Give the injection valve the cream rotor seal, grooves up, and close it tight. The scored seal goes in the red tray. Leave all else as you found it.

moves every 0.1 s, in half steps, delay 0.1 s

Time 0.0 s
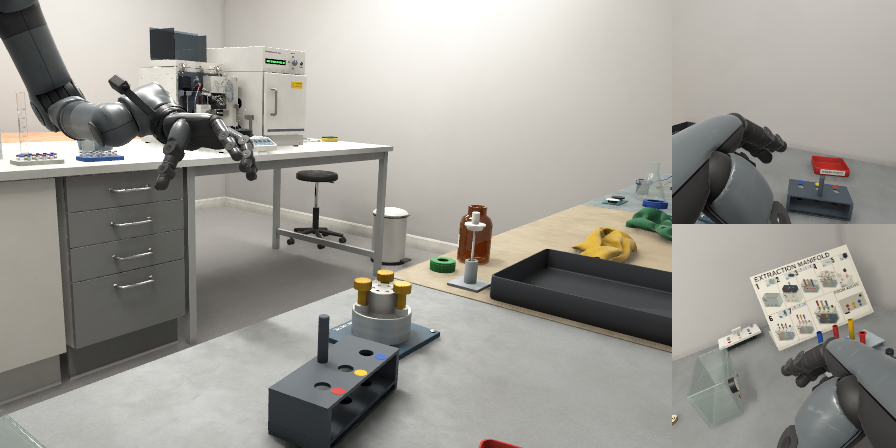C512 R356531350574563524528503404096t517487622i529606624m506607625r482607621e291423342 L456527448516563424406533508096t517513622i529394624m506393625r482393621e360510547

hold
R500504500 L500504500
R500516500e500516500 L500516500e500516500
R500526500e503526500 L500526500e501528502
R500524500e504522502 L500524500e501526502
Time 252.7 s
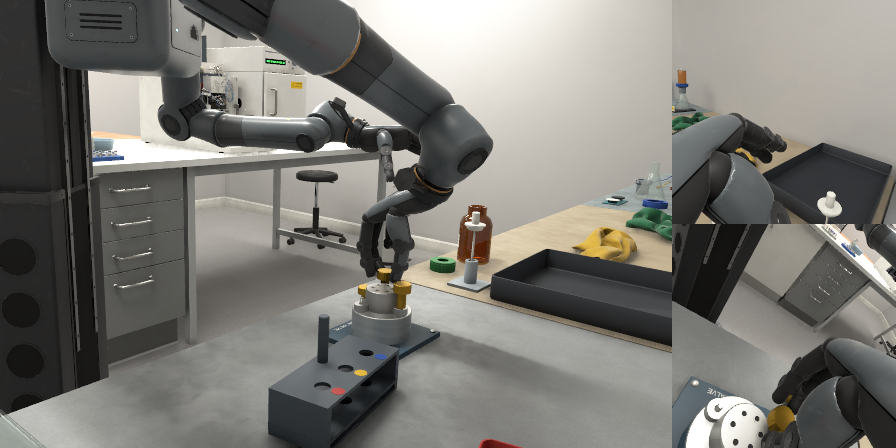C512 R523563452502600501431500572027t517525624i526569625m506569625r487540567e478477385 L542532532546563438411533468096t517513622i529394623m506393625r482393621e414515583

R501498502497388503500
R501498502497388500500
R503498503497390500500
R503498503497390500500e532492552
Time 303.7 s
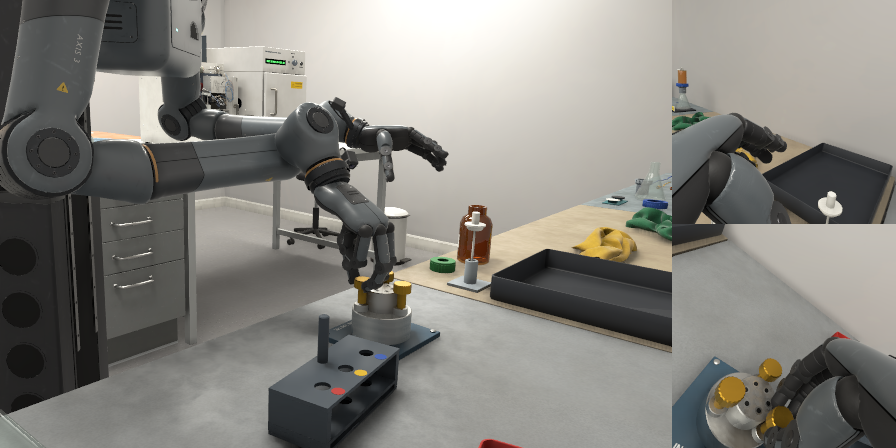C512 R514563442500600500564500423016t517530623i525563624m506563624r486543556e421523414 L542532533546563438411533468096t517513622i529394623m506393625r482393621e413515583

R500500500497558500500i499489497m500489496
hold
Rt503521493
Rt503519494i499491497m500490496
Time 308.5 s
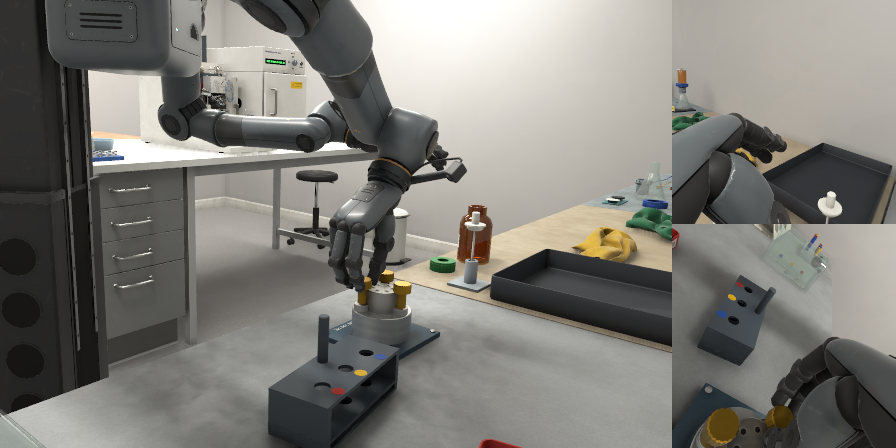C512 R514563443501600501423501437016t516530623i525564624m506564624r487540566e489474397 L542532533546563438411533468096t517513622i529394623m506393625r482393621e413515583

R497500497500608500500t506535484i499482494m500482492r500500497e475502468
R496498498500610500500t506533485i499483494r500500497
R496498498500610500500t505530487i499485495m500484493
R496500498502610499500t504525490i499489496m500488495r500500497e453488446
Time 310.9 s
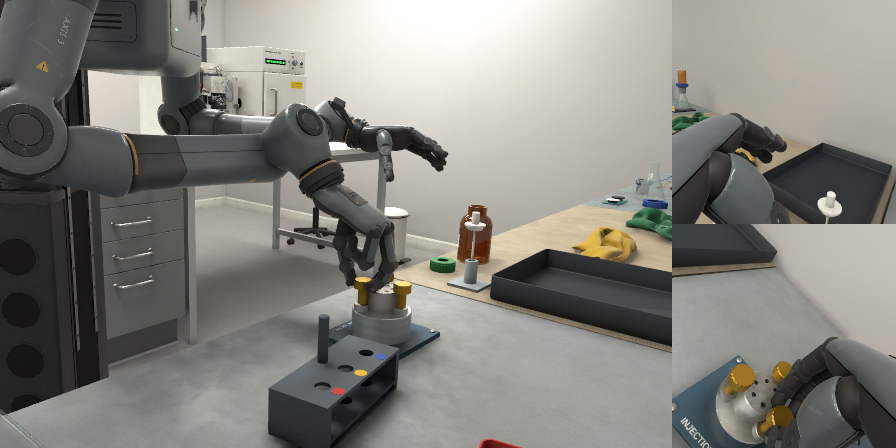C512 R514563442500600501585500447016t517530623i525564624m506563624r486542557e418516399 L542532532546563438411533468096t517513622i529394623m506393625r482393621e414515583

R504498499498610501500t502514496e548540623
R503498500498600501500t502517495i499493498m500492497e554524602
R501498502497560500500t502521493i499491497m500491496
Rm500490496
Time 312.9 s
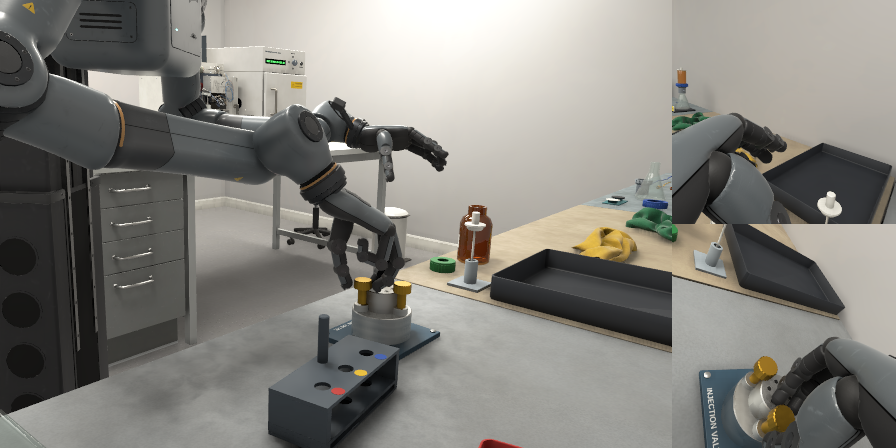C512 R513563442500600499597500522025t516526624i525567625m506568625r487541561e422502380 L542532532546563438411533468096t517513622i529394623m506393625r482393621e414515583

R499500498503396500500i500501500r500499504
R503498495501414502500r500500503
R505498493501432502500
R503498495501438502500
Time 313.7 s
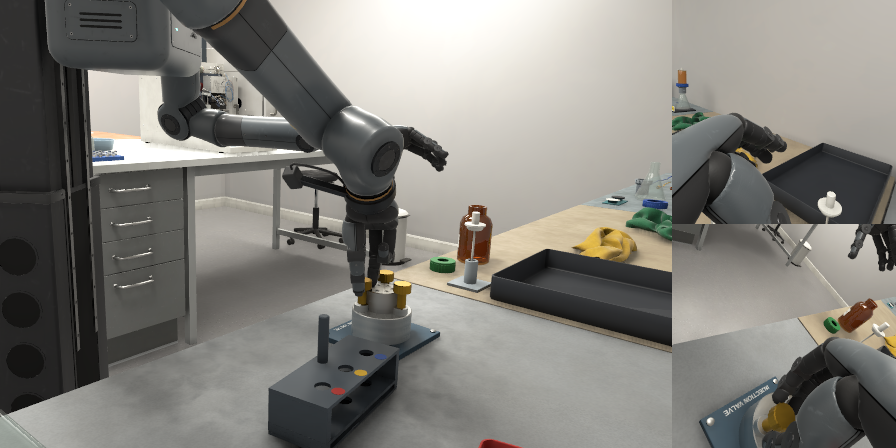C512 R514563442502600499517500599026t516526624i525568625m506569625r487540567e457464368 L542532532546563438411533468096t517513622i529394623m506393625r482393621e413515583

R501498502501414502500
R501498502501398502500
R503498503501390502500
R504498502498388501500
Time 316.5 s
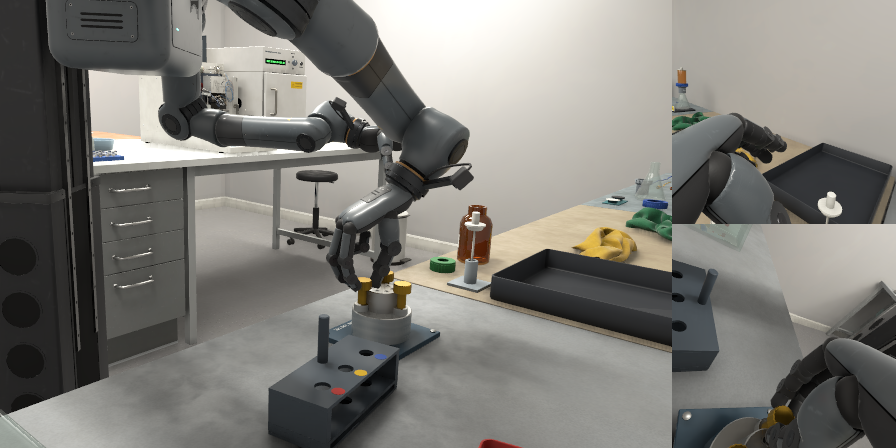C512 R514563442501600500401501484014t516532623i525562624m506563624r487540561e487475394 L542532532546563438411533468096t517513622i529394623m506393625r482393621e414515583

R496500501502608499500t504526490i499488496m500486494
R496500501500608500500t503521493i499490497m500489495r500501497e449486444
R496500501500610500500t503517494i499492497m500491496
R497500500502610499500t502516495i500494498m500492497
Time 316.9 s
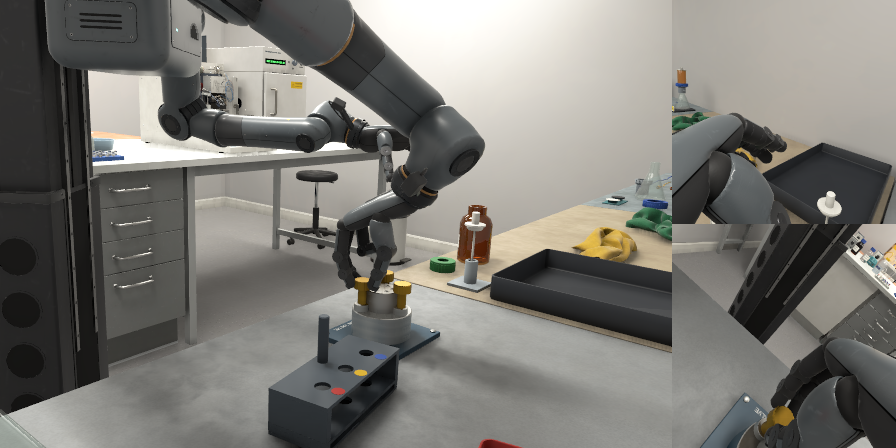C512 R514563442501600500422501562016t516531623i525563624m506564625r487541558e477474383 L542532532546563438411533468096t517513622i529394623m506393625r482393621e414515583

R498500501502608499500r500501499e437468449
R498500501502604499500t503523492i499490497m500488495r500502500
R500500500499600498500t505533486i499484494m500483492
R500500500499588498500t505535484i499483493m500482491r500501500
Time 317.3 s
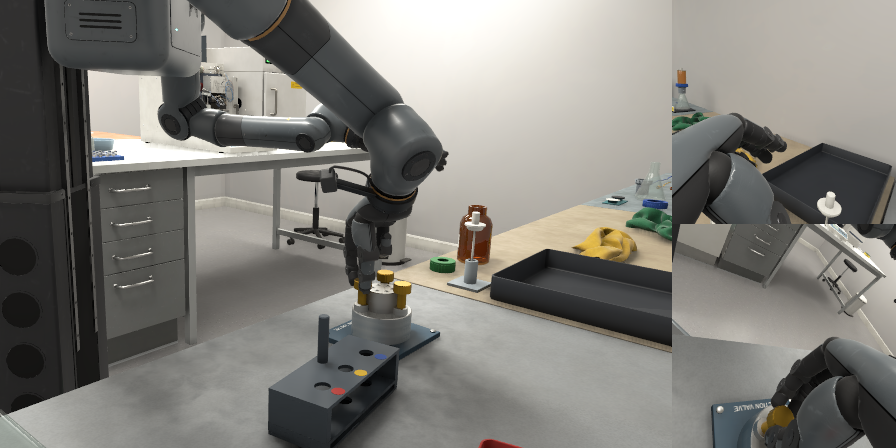C512 R514563442501600500491500600016t516531623i525563624m506564625r486543557e464467372 L542532532546563438411533468096t517513622i529394623m506393625r482393621e414515583

R500500500502572499500e456490480
R500500503502562499500t505533485i499483494e440526483
R500500503502562499500i499484494m500482492e424556489
R500500503502568499500t504531487i499485495m500483493
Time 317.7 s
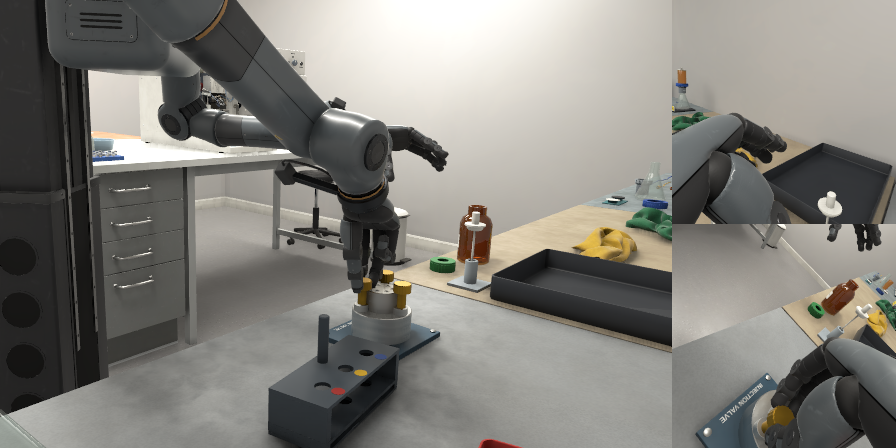C512 R513563442500600500544500590015t516531623i525562624m506564624r486543557e453467367 L542532532546563438411533468096t517513622i529394623m506393625r482393621e414515583

R501500504499570498500t504529488i499486495m500484493
R501500504499576498500t504526490i499487496m500486494
R501500504499592498500t504524491i499489497m500487495
R503498503499606498500t503522492i499490497m500488495
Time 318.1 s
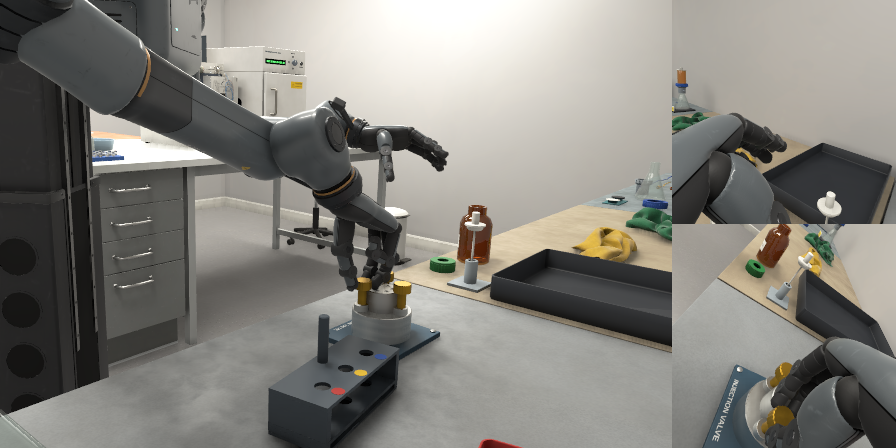C512 R513563442500600500585500553015t516531623i525563624m506564625r486543557e434484369 L542532532546563438411533468096t517513622i529394623m506393625r482393621e414515583

R503498500499612498500t503521493i499491497m500489495
R503500500499612498500t502518494i499491497
R503498500499612498500m500490496e487594622
R504498499500610500500m500490496
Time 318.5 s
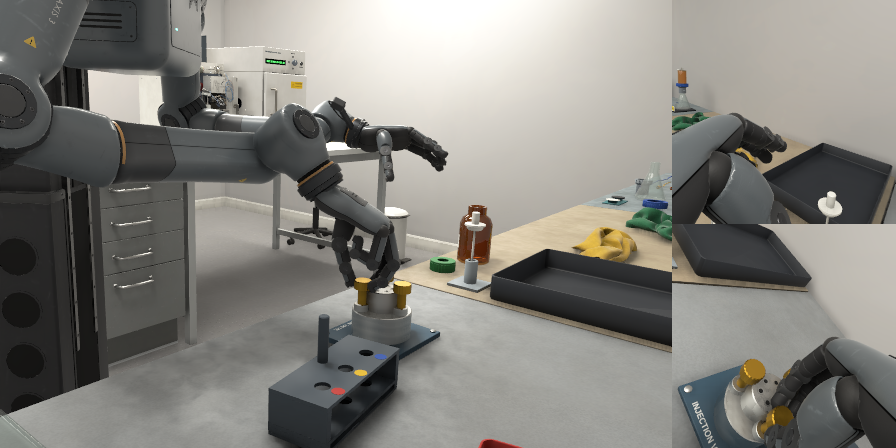C512 R514563442501600500596499472016t517531623i525563624m506564625r486543557e418510390 L542532533546563438411533468096t517513622i529394623m506393625r482393621e414515583

R504498499500610500500t502523492i499489497m500488495
R502498499498610501500t503526490i499488496m500487494e542546628
R502498499498610501500e557528609
R502498499498596501500i499489496
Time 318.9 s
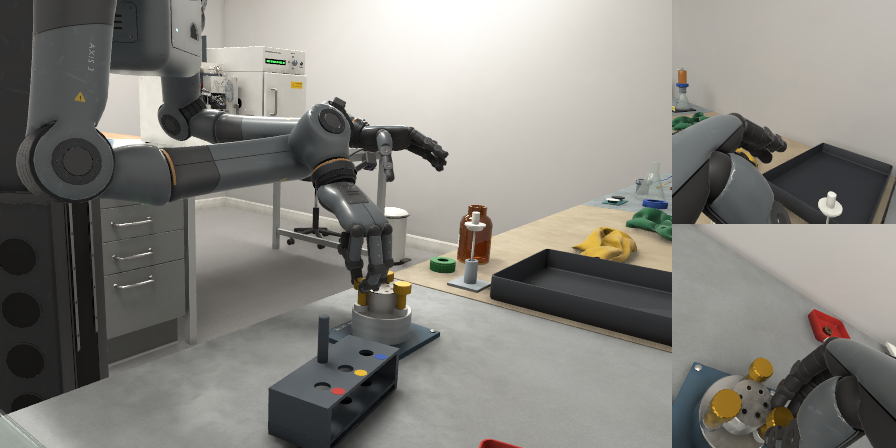C512 R514564442500600500543500410015t516531623i525562624m506563624r486543557e423524417 L542532533546563438411533468096t517513622i529394623m506393625r482393621e413515583

R500498500498554501500t504525491m500488495
R497498500i499490497
hold
Rt506523492i499491497
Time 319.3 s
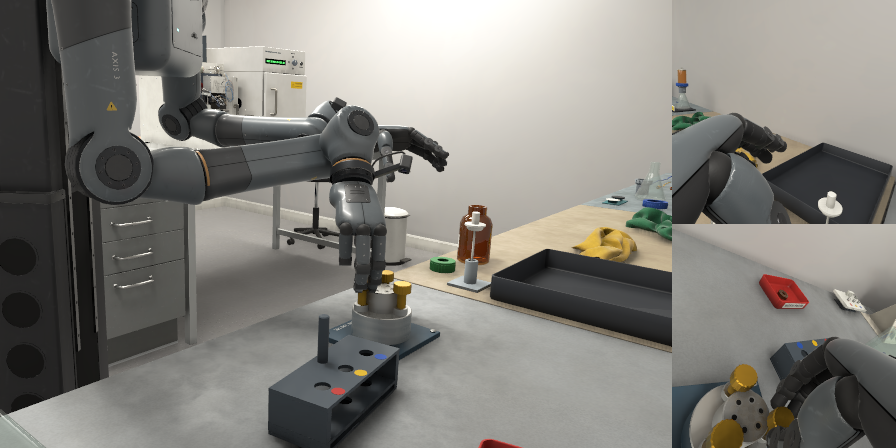C512 R514564442500600500510500401016t515531623i525562624m506564625r486543557e430526430 L542532532546563438411533468096t517513622i529394623m506393625r482393621e413515583

Rt504515496i500494498m500492497
R497498500500498500500t501504499i500498499m500498499
R497498500500490500500t500499500i500501500m500501500
R497498500500472500500t500499500i500501500m500501500
R497498500500448500500t500499500i500502500m500502500e476494439
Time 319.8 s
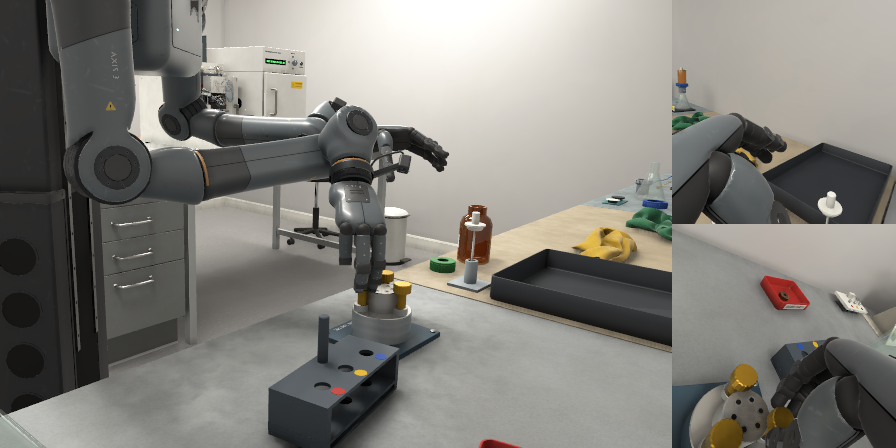C512 R514564442500600499513499401018t515529624i525563624m506565625r486543557e430526429 L542532532546563438411533468096t517513622i529394623m506393625r482393621e414515583

R497500500500420500500t500498500i500502500m500503500
R497500500501398502500t499496500i500504500m500504500
R497500500501390502500t499496499i500503500m500502500e464450370
R497500500502402499500t500498500
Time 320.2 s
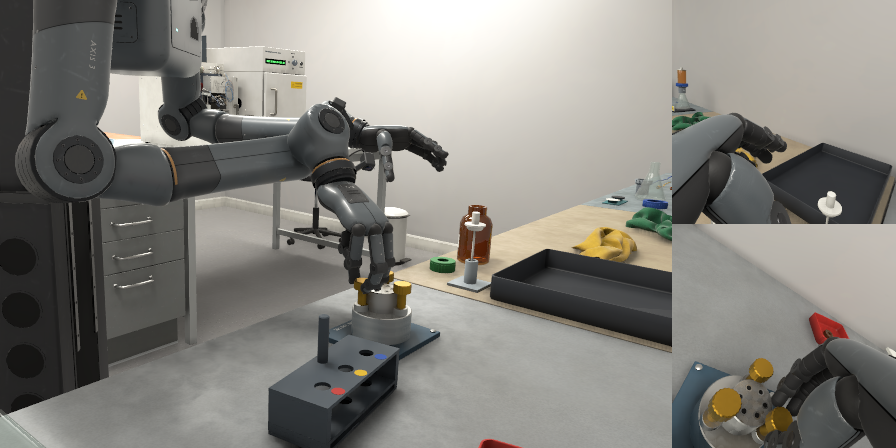C512 R514563442500600499563499423024t515526624i525566625m506568625r486543557e423522412 L542532532546563438411533468096t517513622i529394623m506393625r482393621e414515583

R497500503502442499500t501499500r500498504
Rt502501500r500499505
Ri500501500r500499505
Rr500499505
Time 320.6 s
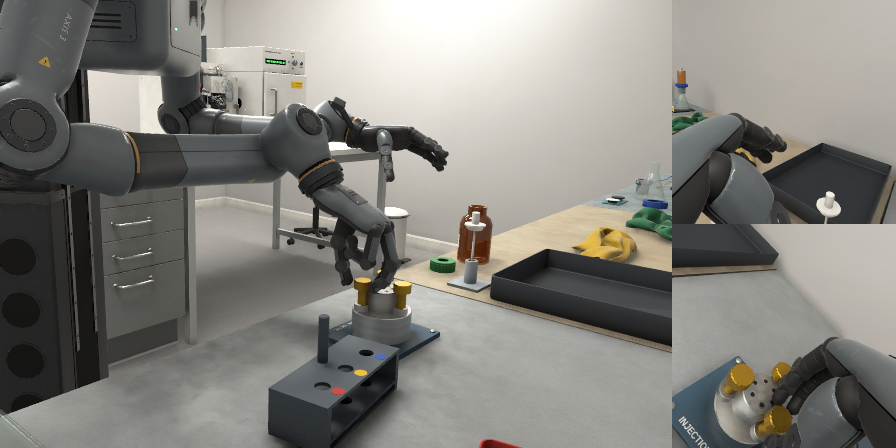C512 R514563442501600499591499459028t515524623i525568624m506569625r487542560e420515396 L542532532546563438411533468096t517513622i529394623m506393625r482393621e414515583

Rt501504500i500497500m500495499r500498506
Rt501504500i500496500m500494499
R500500500500502500500t501504500i500496500
R500500500500504500500t500503500i500496500m500496500
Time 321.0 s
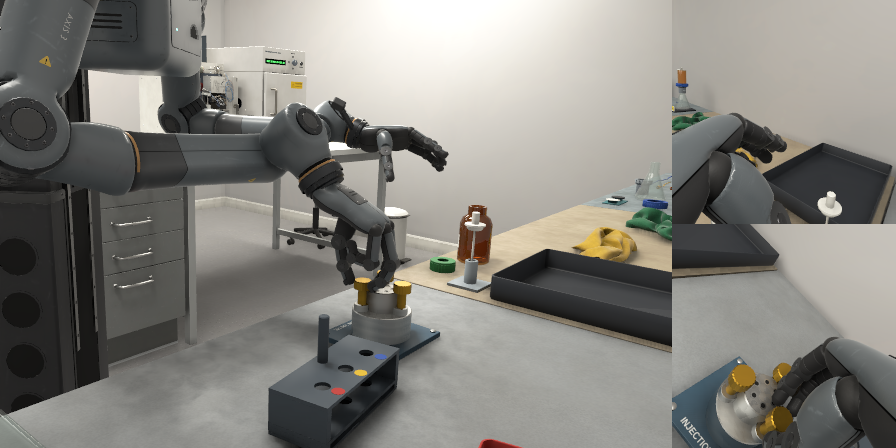C512 R514563442501600500591499459022t516527623i525566625m506565624r487540566e420515396 L542532532546563438411533468096t517513622i529394623m506393625r482393621e414515583

R500500500500508500500t501512497i500494498m500494498r500501499
R500500500500526500500t503530489i499486495m500486494r500500497
R501500502500550500500t505538481i498481492m500482490
R503500500500578500500t506537482r500500497e523542588
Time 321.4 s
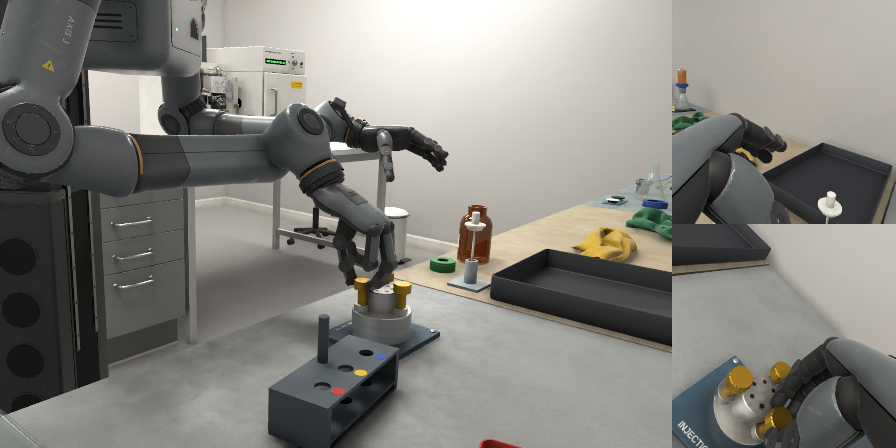C512 R514563442501600500586499450016t516530623i525563624m506563624r487540566e420517400 L542532532546563438411533468096t517513622i529394623m506393625r482393621e413515583

R503500497500600500500t509541479i498479492m500478489r500500497
R502498496500610500500t511544476i498478491m500476488r500500497
R499498498498596501500t513544475r500500497e546518605
R496498498498554501500t515541478i499482492m500478489r500500497
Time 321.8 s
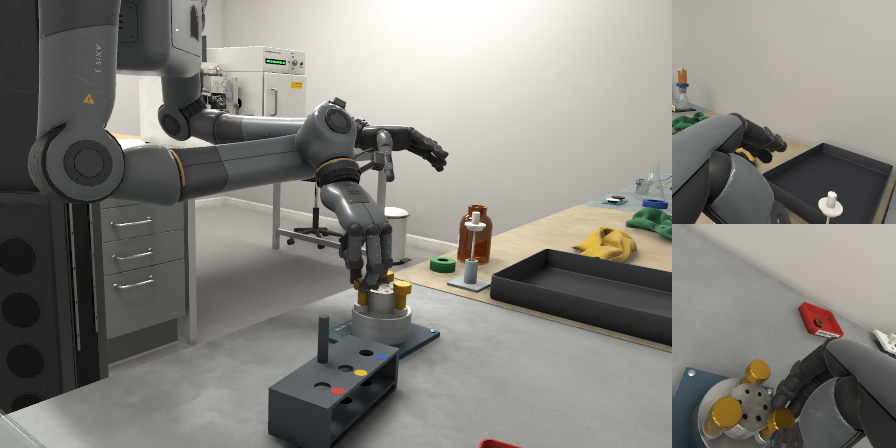C512 R514564442501600500534500406014t510531622i525560624m506564624r487540562e426525423 L542532533546563438411533468096t517513622i529394623m506393625r482393621e413515583

R494498500t517535484i499486494m500481491
Rt518528489i499490496m500484493r500501497
Rt518522493i499494498m500488495
Rt511513497i500496499m500493498r500500499
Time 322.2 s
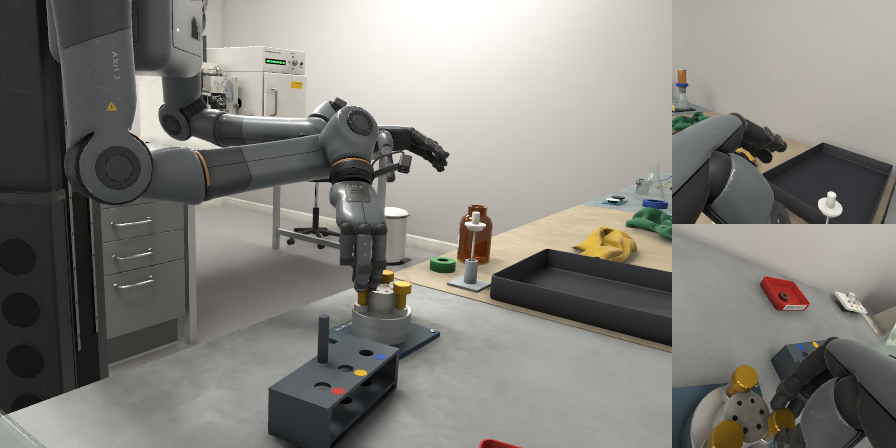C512 R514564442501600499511499401014t509531622i525560624m506564624r487540559e430526430 L542532532546563438411533468096t517513622i529394623m506393625r482393621e414515583

Rt500504499i500497499m500498499r500499501
R499500498t492500499i500498499m500501500r500499502
R499500498501498502500t493500499i500499500m500501500
Rt495499499i500501500m500502500
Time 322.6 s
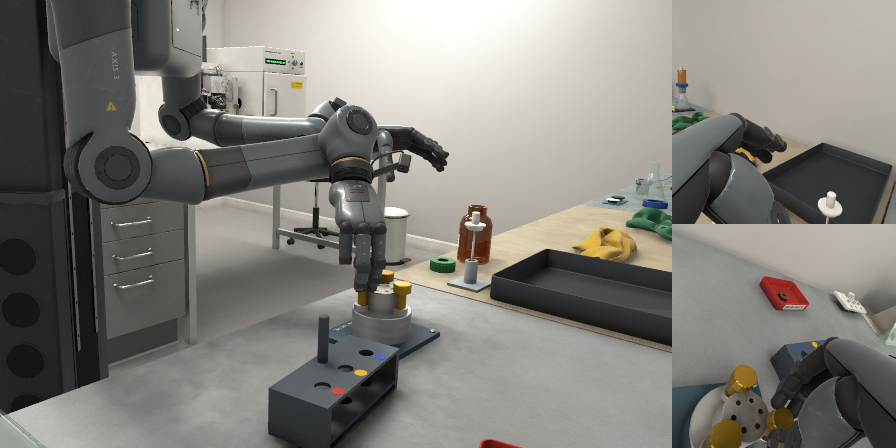C512 R514563442500600499511499401018t512529623i525562624m506565625r487540559e430526430 L542532532546563438411533468096t517513622i529394623m506393625r482393621e414515583

R497500500t498499499m500502499
R497496500500494500500t502493500i501506500m500507500r500500502
R498480501500476500500t506488501i501514500m500511500r500500504
R502462499499454498500t507486501i502520499m500514500r500500505
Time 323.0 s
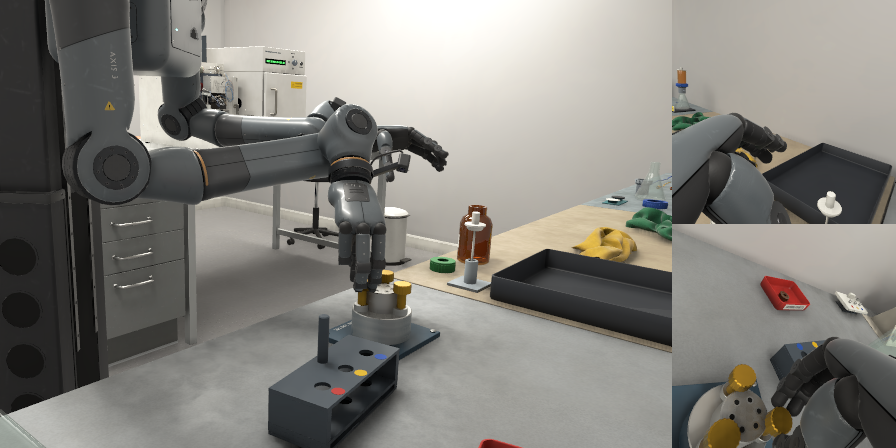C512 R514563442500600500513500401023t508527622i525565624m506568624r487540560e430526429 L542532532546563438411533468096t517513622i529394623m506393625r482393621e414515583

R505450490490436495500t506490501i501512500m500509500r500500505
R511446482482428492500i500504500m500504500e486478401
R516452476477432486500t502498501e485468394
R521462472476438478500e479458396
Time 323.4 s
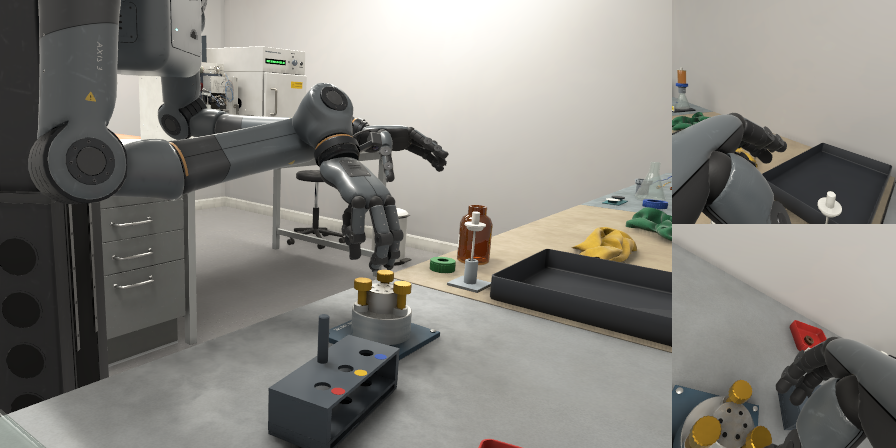C512 R515553440505600493554492416050t515514623i527581624m506581625r487540566e427523414 L542532532546563438411533468096t517513622i529394623m506393625r482393621e414515583

R521466469476442473500t501500500e474446396
R519466467480444470500
R518466466484444469500
R518468466488448471500
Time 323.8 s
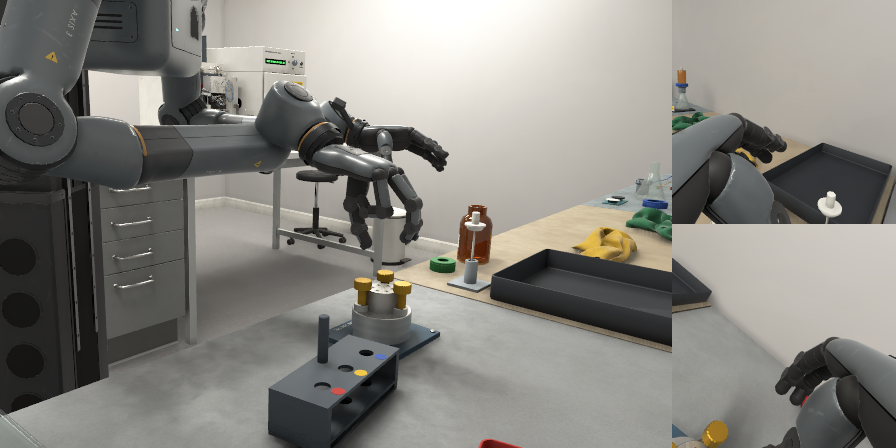C512 R521544433529594482581466451050t516513624i527580624m506581625r487540566e421512391 L542532532546563438411533468096t517513622i529394623m506393625r482393621e414515583

R516472470492454472500
R514478477496462477500
R511484482497470481500
R507488486498478486500e493456474
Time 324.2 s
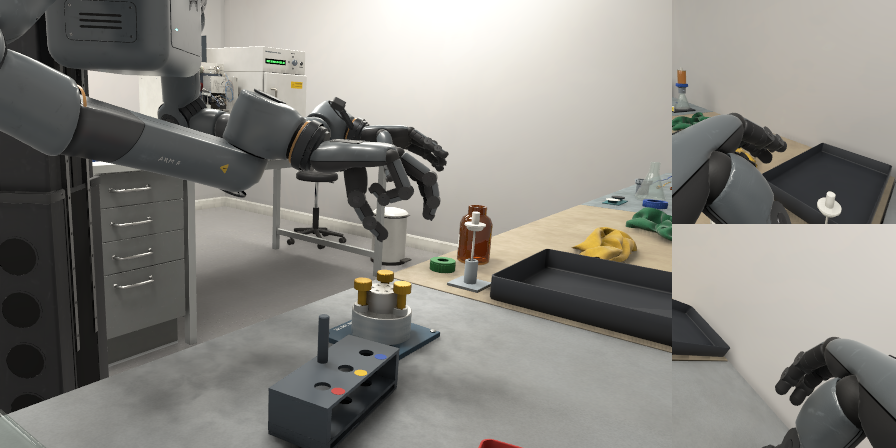C512 R525538427552585490583447485050t516513624i527580624m506581625r487540566e415494375 L542532532546563438411533468096t517513622i529394623m506393625r482393621e414515583

R503494492r500500501e498476486
hold
R502500499500500500500
R500500500
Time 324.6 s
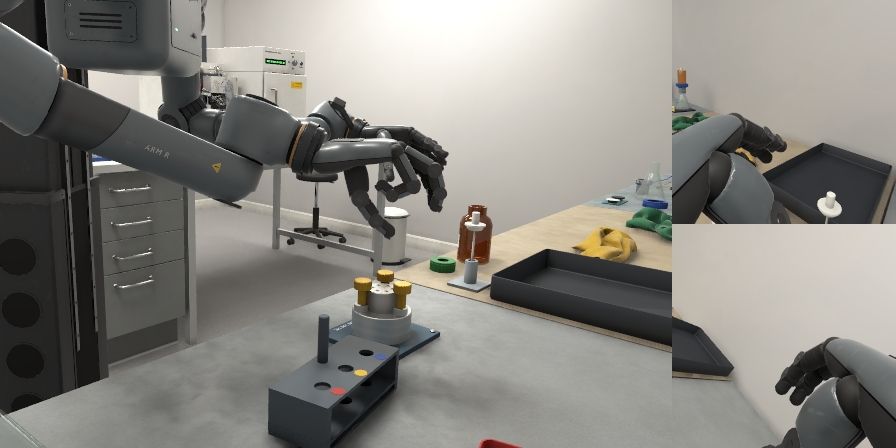C512 R526536425558581494581442493050t516513623i527580624m506581625r487540567e414489372 L542532532546563438411533468096t517513622i529394623m506393625r482393621e414515583

hold
hold
hold
hold
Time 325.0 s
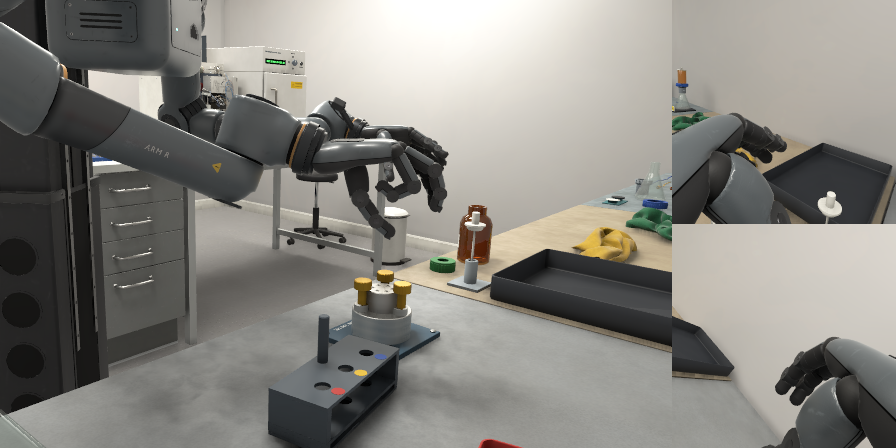C512 R526536425558581494581442494050t516513623i527580624m506581625r487540567e414488372 L542532532546563438411533468096t517513622i529394623m506393625r482393621e413515583

hold
hold
hold
hold
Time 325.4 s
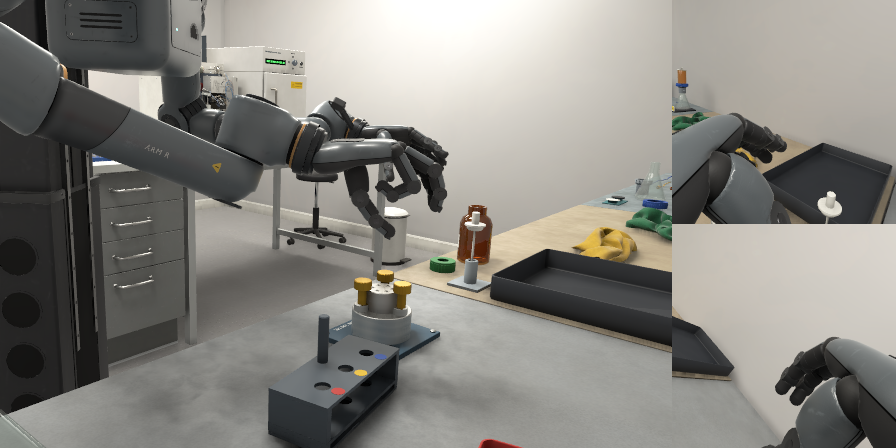C512 R526536425558582494581442494050t516513623i527580624m506581625r487540567e414488372 L542532532546563438411533468096t517513622i529394623m506393625r482393621e413515583

done
